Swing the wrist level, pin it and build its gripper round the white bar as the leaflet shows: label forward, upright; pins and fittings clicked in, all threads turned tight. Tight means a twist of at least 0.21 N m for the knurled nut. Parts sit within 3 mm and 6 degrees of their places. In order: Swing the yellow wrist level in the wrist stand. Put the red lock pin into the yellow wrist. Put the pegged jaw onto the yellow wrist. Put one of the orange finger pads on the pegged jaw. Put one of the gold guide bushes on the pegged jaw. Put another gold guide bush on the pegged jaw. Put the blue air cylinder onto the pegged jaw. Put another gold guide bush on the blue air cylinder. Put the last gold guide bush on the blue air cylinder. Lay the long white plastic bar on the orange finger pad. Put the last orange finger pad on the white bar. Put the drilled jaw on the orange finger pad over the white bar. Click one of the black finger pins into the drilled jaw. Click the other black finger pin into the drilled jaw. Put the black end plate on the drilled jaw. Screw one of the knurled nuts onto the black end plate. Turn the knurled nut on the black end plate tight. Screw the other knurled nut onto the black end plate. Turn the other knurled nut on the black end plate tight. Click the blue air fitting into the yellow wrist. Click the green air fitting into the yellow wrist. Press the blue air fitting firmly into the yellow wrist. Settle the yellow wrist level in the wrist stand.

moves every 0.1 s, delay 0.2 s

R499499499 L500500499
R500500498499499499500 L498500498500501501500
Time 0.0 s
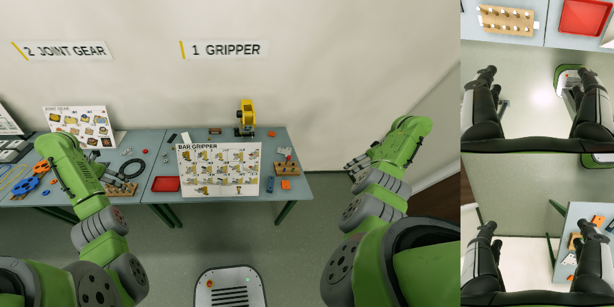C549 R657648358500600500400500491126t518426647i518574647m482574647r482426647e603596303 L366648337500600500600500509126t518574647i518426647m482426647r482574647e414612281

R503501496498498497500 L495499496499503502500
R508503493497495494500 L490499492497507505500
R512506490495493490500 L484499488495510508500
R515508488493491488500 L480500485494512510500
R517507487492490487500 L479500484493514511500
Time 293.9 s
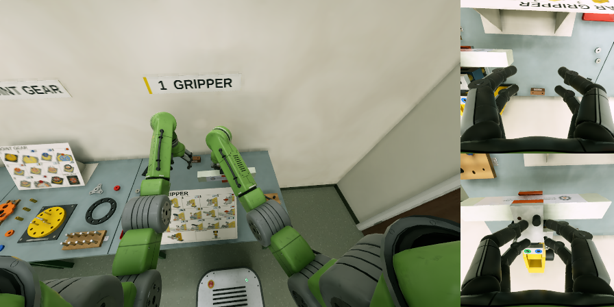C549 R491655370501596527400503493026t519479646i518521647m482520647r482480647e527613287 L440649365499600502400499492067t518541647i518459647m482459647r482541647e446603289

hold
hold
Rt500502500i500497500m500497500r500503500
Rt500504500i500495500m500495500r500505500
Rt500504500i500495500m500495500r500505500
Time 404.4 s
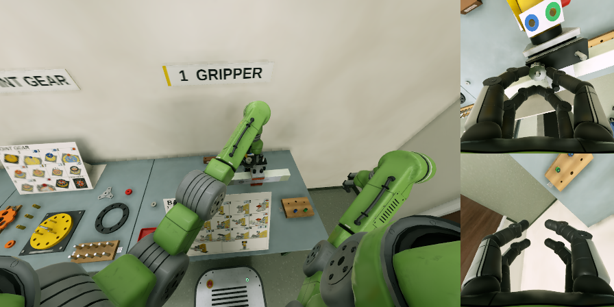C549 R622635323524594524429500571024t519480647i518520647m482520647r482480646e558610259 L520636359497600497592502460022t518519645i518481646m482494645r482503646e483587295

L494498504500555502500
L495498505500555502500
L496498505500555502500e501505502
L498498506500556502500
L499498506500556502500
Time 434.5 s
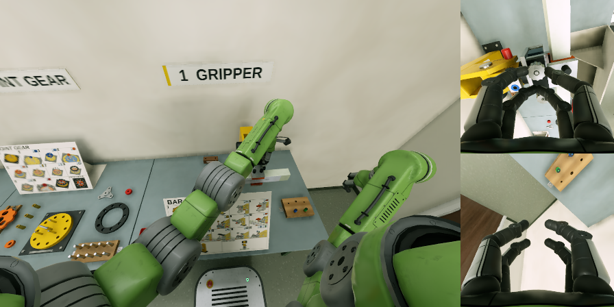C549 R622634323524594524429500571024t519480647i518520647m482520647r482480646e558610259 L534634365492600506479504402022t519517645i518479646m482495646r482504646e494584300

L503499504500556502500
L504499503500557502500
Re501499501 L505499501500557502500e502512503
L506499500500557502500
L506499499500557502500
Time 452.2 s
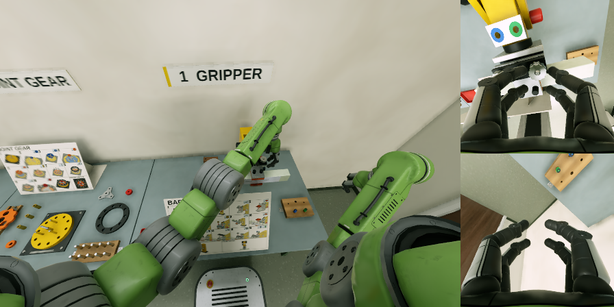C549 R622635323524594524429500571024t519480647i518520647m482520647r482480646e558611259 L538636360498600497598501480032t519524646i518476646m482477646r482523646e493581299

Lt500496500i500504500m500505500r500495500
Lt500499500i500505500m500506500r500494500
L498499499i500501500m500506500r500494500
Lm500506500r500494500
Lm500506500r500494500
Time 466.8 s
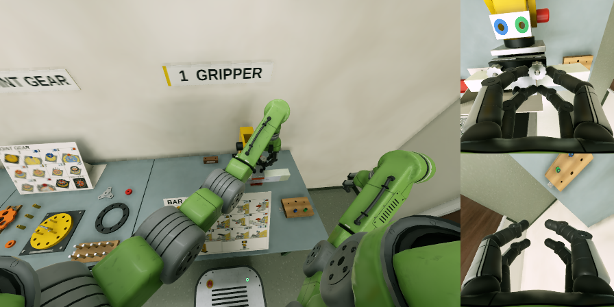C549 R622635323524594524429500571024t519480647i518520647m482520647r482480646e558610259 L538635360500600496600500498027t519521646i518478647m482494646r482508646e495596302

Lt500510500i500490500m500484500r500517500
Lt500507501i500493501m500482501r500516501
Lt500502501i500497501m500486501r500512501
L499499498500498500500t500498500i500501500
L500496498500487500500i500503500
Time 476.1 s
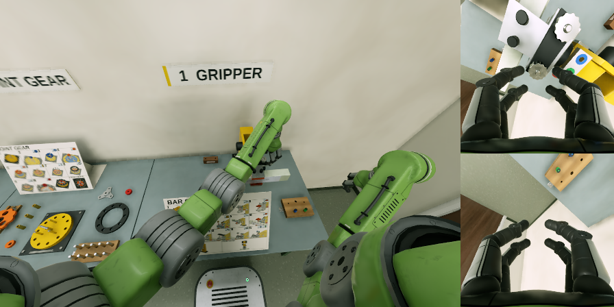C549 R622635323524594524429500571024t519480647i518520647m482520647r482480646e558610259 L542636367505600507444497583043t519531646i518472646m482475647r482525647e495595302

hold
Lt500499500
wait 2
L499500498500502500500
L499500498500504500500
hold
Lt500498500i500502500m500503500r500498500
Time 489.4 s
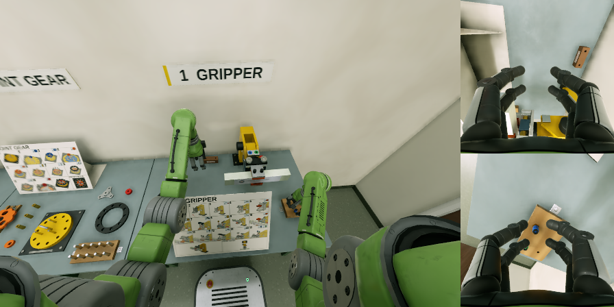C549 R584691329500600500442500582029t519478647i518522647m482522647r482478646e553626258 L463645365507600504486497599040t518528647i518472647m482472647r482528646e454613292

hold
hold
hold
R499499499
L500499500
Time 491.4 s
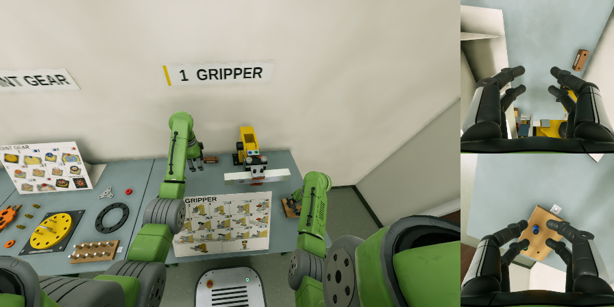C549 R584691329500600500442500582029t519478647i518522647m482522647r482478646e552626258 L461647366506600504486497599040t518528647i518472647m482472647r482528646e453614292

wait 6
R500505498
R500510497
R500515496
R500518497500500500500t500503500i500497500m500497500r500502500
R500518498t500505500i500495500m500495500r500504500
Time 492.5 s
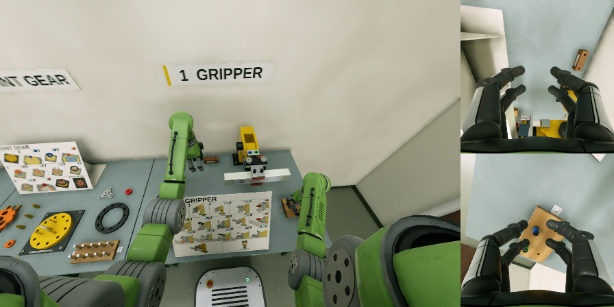C549 R584694328500600500442500582029t519478647i518522647m482522647r482478646e552626258 L461647366506600504486497599040t518528647i518472647m482472647r482528646e453614292

R500515499t500505500i500495500m500495500r500504500 L500500499
R500511498t500505500i500495500m500495500r500504500
R500506498t500505500i500495500m500495500r500504500
R499502499t500505500i500495500m500495500r500504500
Rt500505500i500495500m500495500r500504500
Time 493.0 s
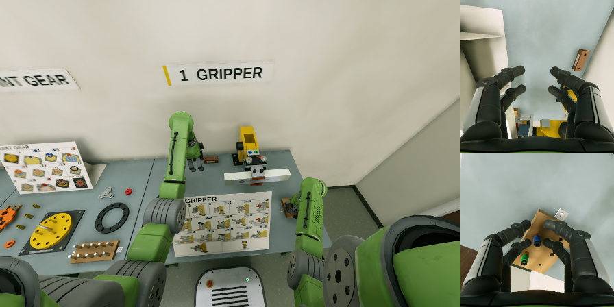C549 R584702328500600499442500582018t519484647i518517647m482517647r482482646e553629258 L461647366506600504486497599040t518528647i518472647m482472647r482528646e453614292

Rt500505500i500495500m500495500r500505500
Rt500505500i500495500m500500499r500499500
Rt500505500i500495500m500500499r500499500
Rt500504500i500495500
Rt500502499i500497499m500495499r500505499
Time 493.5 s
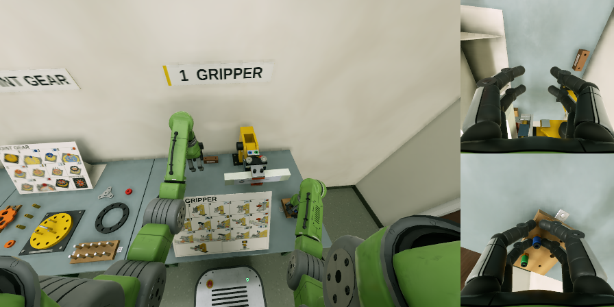C549 R584703328500600500442500582002t519492647i518510647m482513647r482485647e553629258 L461647366506600504486497599040t518528647i518472647m482472647r482528646e453614292

Rt500509495i500486493m500484494r500516494
Rt500503498i500494497m500493498r500508498
Rt500502499i500497498m500495498r500505498
hold
R500499499
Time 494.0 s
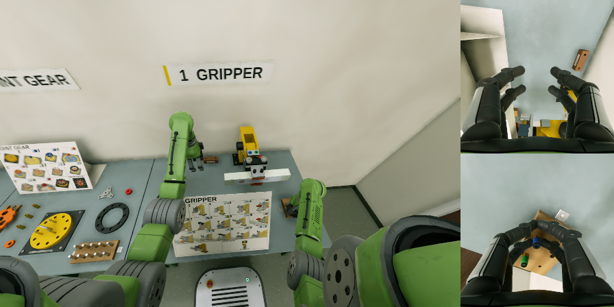C549 R584703328500600500442500582000t519495646i518507646m482512646r482485647e553629258 L461647366506600504486497599040t518528647i518472647m482472647r482528646e453614292

R500497499r500506498
R500493499
R500489499
R500485500
R499485499
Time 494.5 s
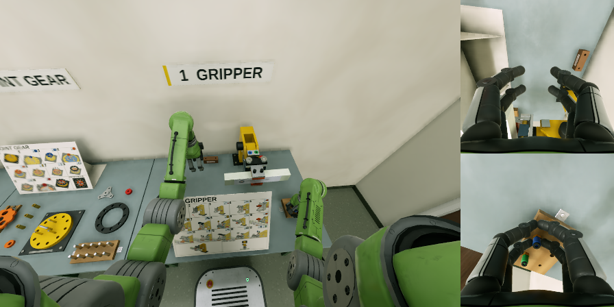C549 R584702327500600500442500582000t519495646i518507646m482512646r482485647e552629258 L461647366506600504486497599040t518528647i518472647m482472647r482528646e453614292

R499486499
R500489499
R500492500
hold
hold
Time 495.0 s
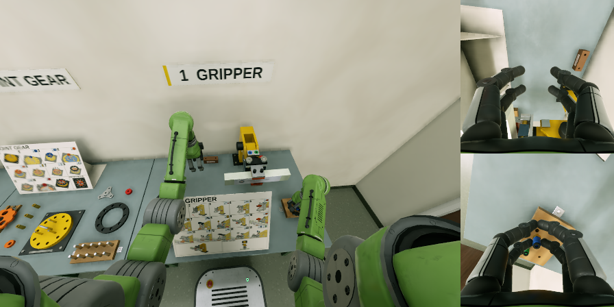C549 R584695328500600500442500582000t519495646i518507646m482512646r482485647e552627257 L461647366506600504486497599040t518528647i518472647m482472647r482528646e453614292

R500499499
hold
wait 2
R499492502500499500500t500502499
R499483505500496500500
R498469511500493500500
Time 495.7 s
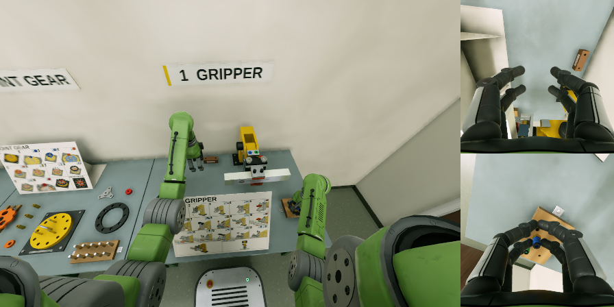C549 R584694328500600500442500582000t519495646i518507646m482512646r482485647e552626257 L461647366506600504486497599040t518528647i518472647m482472647r482528646e453614292

R498458516500490500500
R498451519500489500500
R498448519500488500500
R498447519500488500500
R498447520500488500500
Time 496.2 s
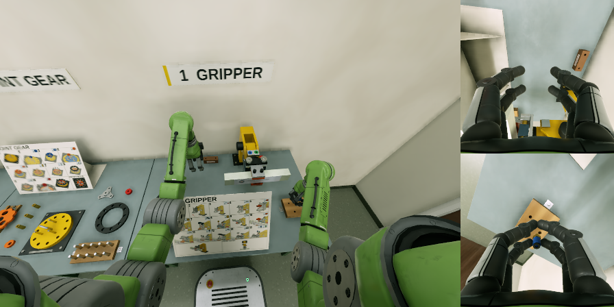C549 R583677334500600500432500573000t519494646i518507646m482512646r482485647e554621263 L461647366506600504486497599040t518528647i518472647m482472647r482528646e453614292

R497447520500487500500e507478527
R494448521500487500500e506481528
R490452525500487500500e504478531
R484455529500486500500
R475463531500485499500
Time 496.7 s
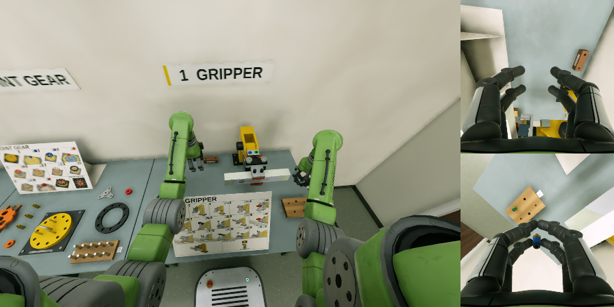C549 R582650345501600501417500555000t519494646i518507646m482512646r482485647e557609275 L461647366506600504486497599040t518528647i518472647m482472647r482528646e453614292

R468471533500485499500
R462480534501486500500
R459488534501487501500
R456494534501487500500
R455498533501487500500
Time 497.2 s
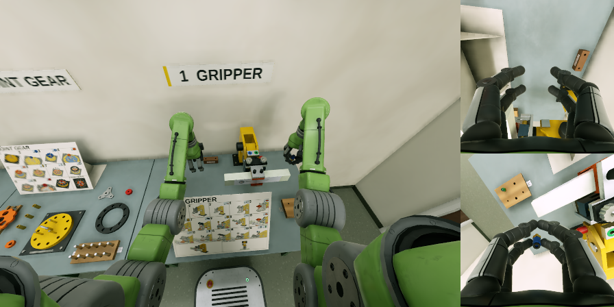C549 R568633363502600500405501532000t519494646i518507646m482512646r482485647e555597291 L461648365506600504486497599040t518528647i518472647m482472647r482528646e453615291

R454500530501487500500
R452500524502487500500
R449499508502487500500
R449500492502488500500
R457500484501490500500
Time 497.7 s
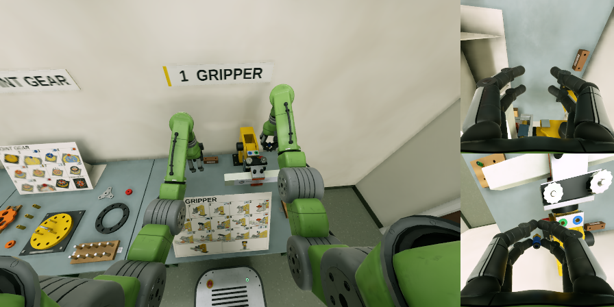C549 R542632380502600501400502506000t519494646i518507646m482512646r482485647e544592305 L461648365506600504486497599040t518528647i518472647m482472647r482528646e453615291

R469501484501492501500
R483504489500495501500
R493508495
hold
R500502499
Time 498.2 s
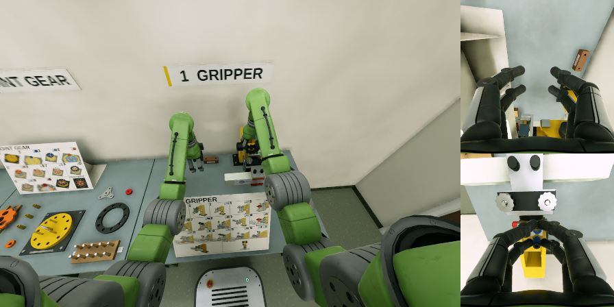C549 R525632375502600502400502491000t519494646i518507646m482512646r482485647e538594302 L462648365506600504486497599040t518528647i518472647m482472647r482528646e454615292

hold
hold
hold
hold
hold
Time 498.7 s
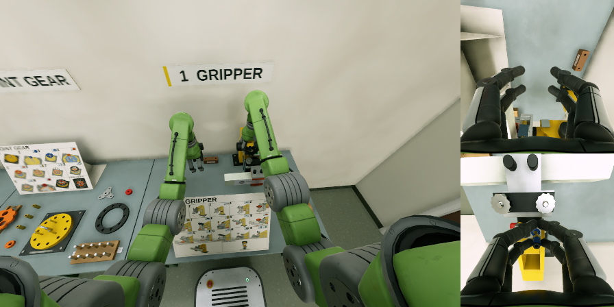C549 R524634374501600502400501491000t519494646i518507646m482512646r482485647e538595301 L462648365506600504486497599040t518528647i518472647m482472647r482528646e453615291

hold
hold
hold
hold
hold
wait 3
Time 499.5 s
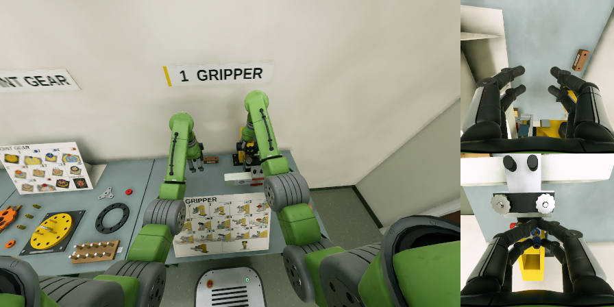C549 R524634375501600502400501491000t519494646i518507646m482512646r482485647e538595301 L462648365506600504486497599040t518528647i518472647m482472647r482528646e453615291

R502501498
R503502498
R502504498e501501500
R501504498e501500500
R501505498
R501505499
R500505499
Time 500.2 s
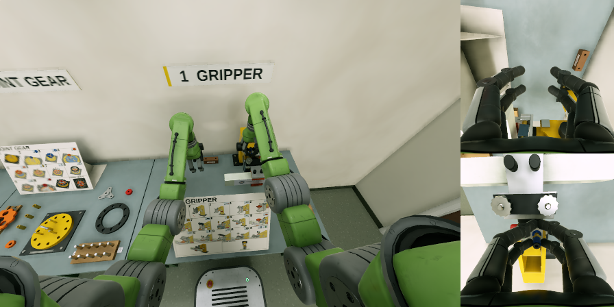C549 R525636374501600502400501491000t519494646i518507646m482512646r482485647e538596300 L462648365506600504486497599040t518528647i518472647m482472647r482528646e453615291

R500504499
hold
R500500499
hold
hold
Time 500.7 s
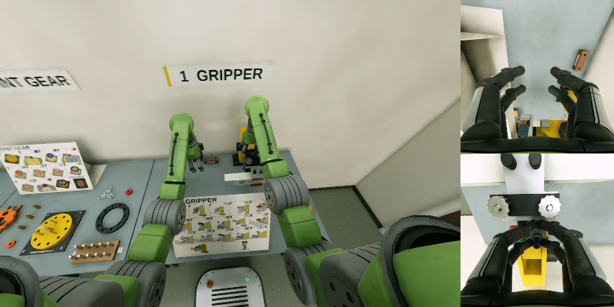C549 R525639374501600502400501491000t519494646i518507646m482512646r482485647e538598300 L462648365506600504486497599040t518528647i518472647m482472647r482528646e453615291

R500499498
hold
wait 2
Rt500500499i500498499m500496498r500505498
Rt500494500i500504500m500501499r500501499
Rt500489501i500510501m500505500r500497500
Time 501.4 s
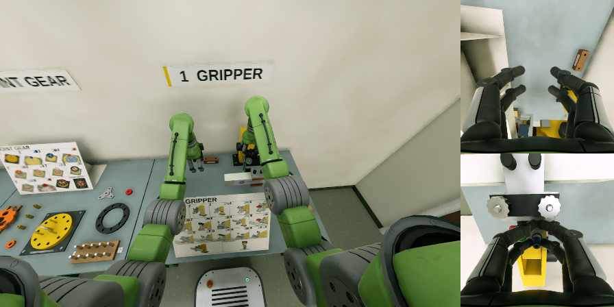C549 R525639374501600502400501491000t519494646i518507646m482512646r482485647e538598300 L462648365506600504486497599040t518528647i518472647m482472647r482528646e453615291

Rt500488501i500512501m500506500r500496500
Rm500506500r500496500
Ri500504500m500503500
hold
hold
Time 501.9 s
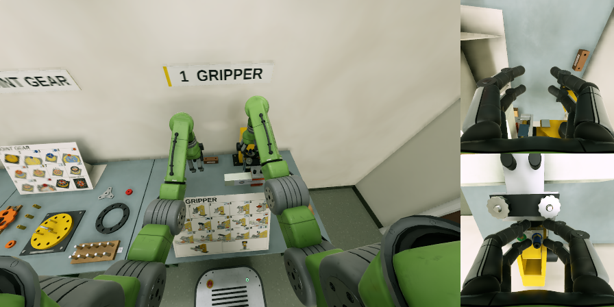C549 R525639374501600502400501491021t519481647i518518647m482518646r482482647e538598300 L462648365506600504486497599040t518528647i518472647m482472647r482528646e453615291

R500497499
R500492499
R501488498
R501487498
R501490498e500489501 Le500501502
hold
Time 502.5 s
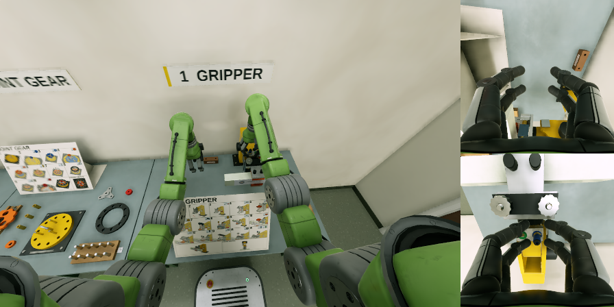C549 R525636374501600502400501491023t519481647i518519647m482519646r482480647e538596300 L462648365506600504486497599040t518528647i518472647m482472647r482528646e453615291

hold
hold
R500499499t500506500i500495500m500496500r500505500
hold
Rt500506500i500495500m500496500r500505500
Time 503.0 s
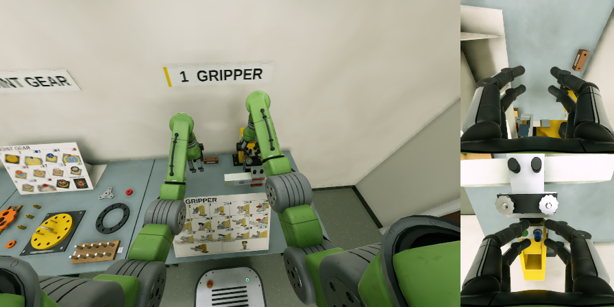C549 R526634374501600502400501491020t519482647i518518647m482519646r482481647e539594300 L462649365506600504486497599040t518528647i518472647m482472647r482528646e453616291

Rt500506500i500494500m500496500r500505500
Rt500506500i500495500m500496500r500505500
Rt500506500i500494500m500496500r500505500
Rt500506500i500494500m500496500r500505500
Ri500494500m500496500r500505500
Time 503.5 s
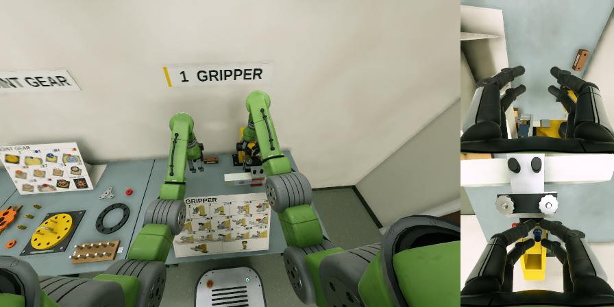C549 R526634374501600502400501491003t519491647i518511647m482513646r482488647e539594300 L462649365506600504486497599040t518528647i518472647m482472647r482528646e453616291

R500500499m500496500r500505500
R500502499i500496499m500496500r500504500
R500503499m500495500
R500504499t500503498i500494498m500498499r500503499
R500506498t500504498i500493497m500497498r500504498
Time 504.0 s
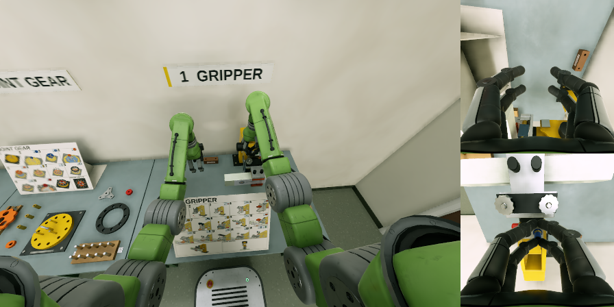C549 R526635374501600502400501491000t519494648i518507648m482508647r482494647e539594300 L462649365506600504486497599040t518528647i518472647m482472647r482528646e453616291

R500509498
R500511499t500505498i500492497m500495498r500506498
R500513499
R500514499i500492497
R500516499
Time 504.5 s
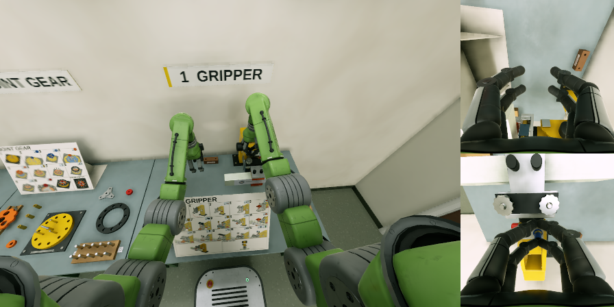C549 R526636375501600504400501491000t519494647i518506648m482508646r482495646e539595301 L461648366506600504486497599040t518528647i518472647m482472647r482528646e453616292

R500516499i500493497m500496499r500505499
Rr500504499
Rt500504497
hold
R500514499i500494497
R500510499m500497500
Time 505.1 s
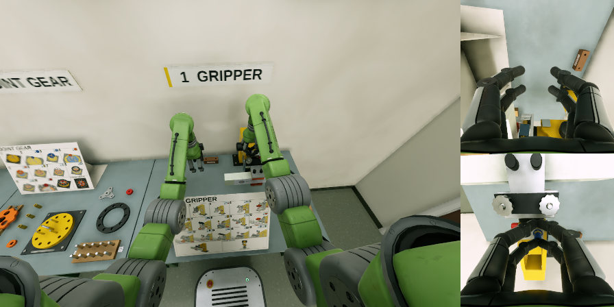C549 R526636376501600505400501491000t519494647i518506647m482507645r482495645e539596302 L461648366506600504486497599040t518528647i518472647m482472647r482528646e453616294

R500506499t500502499i500497498m500498500r500502500
R500503498t500494500i500505499m500505501r500495501
R500499498t500486500i500514500m500512502r500486502
R500495498t500485500i500516500m500515502r500483502
R500493498r500483502
Ri500505500r500493500
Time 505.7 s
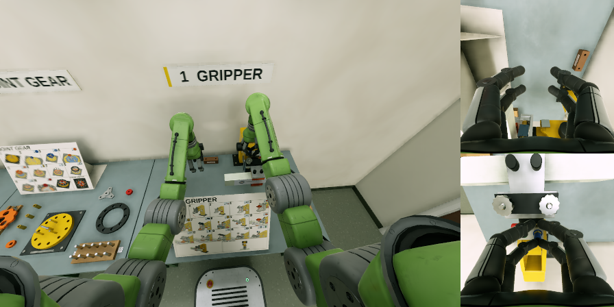C549 R526636375501600503400501491008t519487647i518511646m482511645r482492645e539595300 L461649366506600504486497599040t518528647i518472647m482472647r482528646e453616292

R500500497t500499500m500501500
R500504498t500501500r500501500
R500507499
R500508499i500499500r500501500
R500508499r500501500
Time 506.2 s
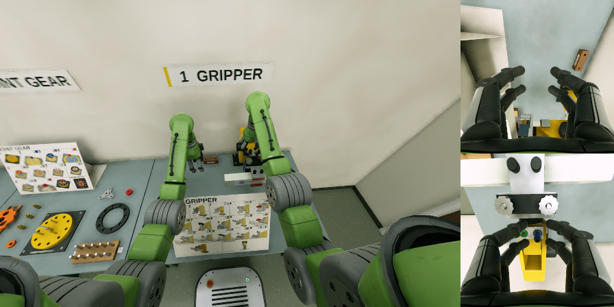C549 R526635374501600502400501491028t519478647i518522647m482522647r482478646e539594300 L462648365506600504486497599040t518528647i518472647m482472647r482528646e453616292

R500508499
R500506499
hold
hold
Rt500503500i500497500m500497500r500503500
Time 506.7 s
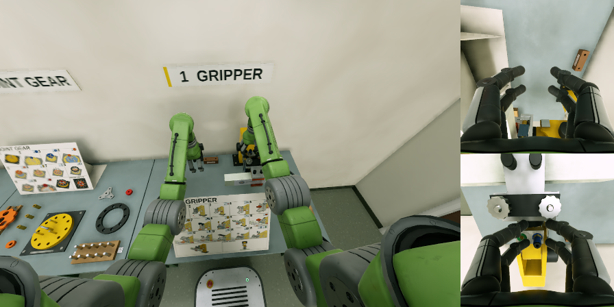C549 R526639374501600502400501491027t519478647i518521647m482522647r482479647e539597300 L462649365506600504486497599040t518528647i518472647m482472647r482528646e453616291

Rt500505500i500495500m500495500r500505500
Rt500505500i500495500m500495500r500505500
Rt500505500i500495500m500495500r500505500
Rt500505500i500495500m500495500r500505500
Rt500505500i500495500m500495500r500505500
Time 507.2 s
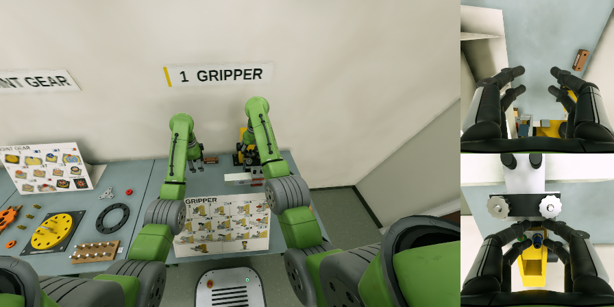C549 R526639374501600502400501491017t519484646i518516647m482517647r482483647e539597300 L462649365506600504486497599040t518528647i518472647m482472647r482528646e453616291

Rt500505500i500495500m500495500r500501500
R500500498t500505500i500495500m500500499
Rt500505500i500495500m500500499
Rt500505500i500495500
Rt500503498i500494497m500492497r500508497
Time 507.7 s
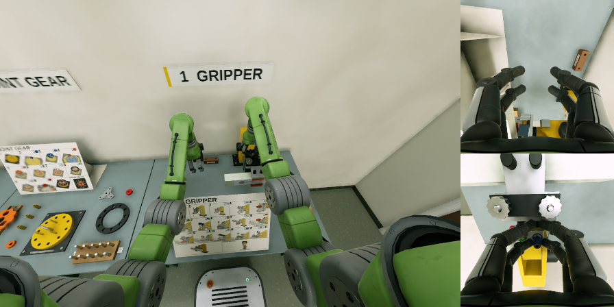C549 R526639374501600502400501491001t519492647i518509647m482514647r482485647e539597300 L462649365506600504486497599040t518528647i518472647m482472647r482528646e453616291

Rt500512493i500480489m500477490r500523490
Rt500516490i500475484m500472486r500528485
R500497499t500509495i500486492m500482492r500518492
R500495498t500501499i500497498m500493497r500507497
R500494498t500499500i500500499m500495499r500505499
Rr500505498
Rm500494498
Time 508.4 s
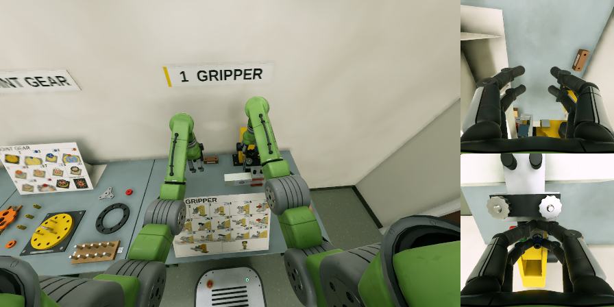C549 R526639374501600502400501491000t519494645i518506645m482513646r482487647e539597299 L462649365506600504486497599040t518528647i518472647m482472647r482528646e453616291

R500498498
Rt500512493i500481490m500477488r500523488
Rt500524485i500466477m500461475r500539475
Rt500527481i500463471m500457469r500543469
Rt500520487i500471480m500465478r500535478
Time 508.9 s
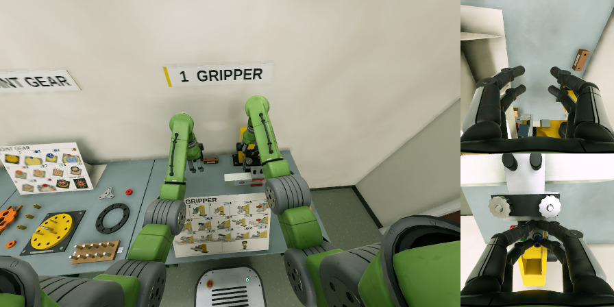C549 R526639374501600502400501491000t519494645i518506645m482513647r482487647e539596299 L462649365506600504486497599040t518528647i518472647m482472647r482528646e453616291

Rt500515490i500477485m500469482r500530483
R500498498501501500500t499507494i500486491m500477488r500522488
Rt499493500i500505500m500494497r500506497
Rt500483502i500519503m500507500r500494500
Rt500483503i500520504m500508500r500492500
Rt500489502m500508500r500492500
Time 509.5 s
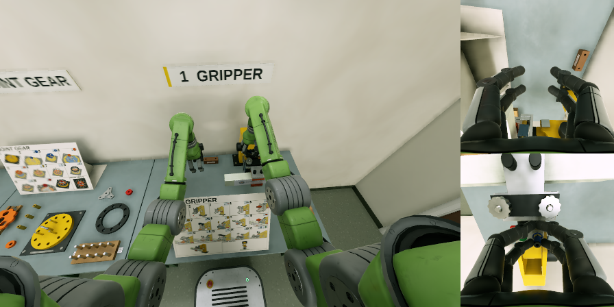C549 R526639374501600502400501491000t518490644i518506643m482513646r482486646e539596299 L462649365506600504486497599040t518528647i518472647m482472647r482528646e453616291

Rt500497501i500505501m500504501r500496501
Rt500501500m500501500
Ri500499500
Rt500502500r500501500
R500499499i500499500
R500498499i500499500
R500492498i500499500
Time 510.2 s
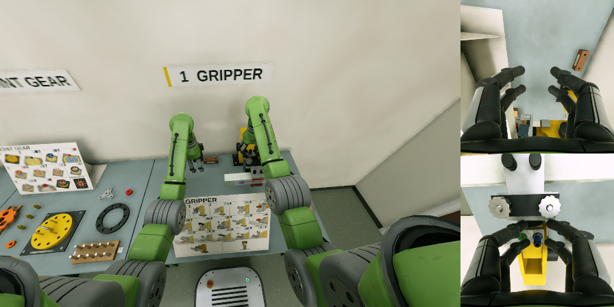C549 R526638374501600502400501492029t518478646i518523647m482520646r482479647e539596299 L462649365506600504486497599040t518528647i518472647m482472647r482528646e453616291

R502485498
R509479498500502500500t500501500i500499500
R519479497500504500500
R534486497500508500500
R548495497501511500500t500498500i500501500m500502500r500498500
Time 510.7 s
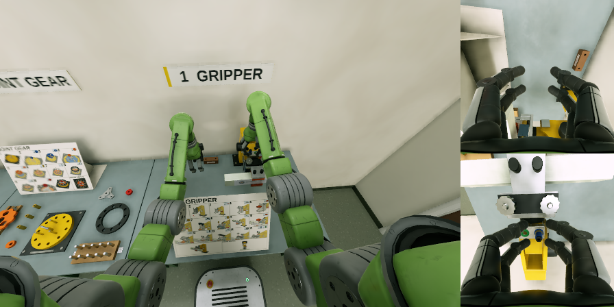C549 R527633374501600502400502493027t518479646i518521647m482520646r482479647e539593299 L462649365506600504486497599040t518528647i518472647m482472647r482528646e453616291

R554499497501512499500
R554499496501513499500
R553502495501513499500i500501500
R552505493501513499500
R550511489501514499500
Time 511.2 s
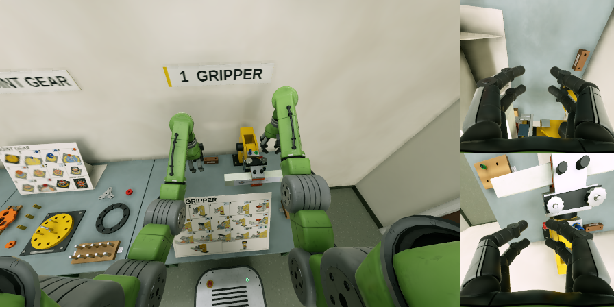C549 R551630373502600504401502512029t518477646i518522647m482522646r482478647e549591297 L461649365506600504486497599040t518528647i518472647m482472647r482528646e453616291

R548517486501515499500
R543524482501515499500
R537529479501515499500
R530534476502514499500
R525538474502513499500
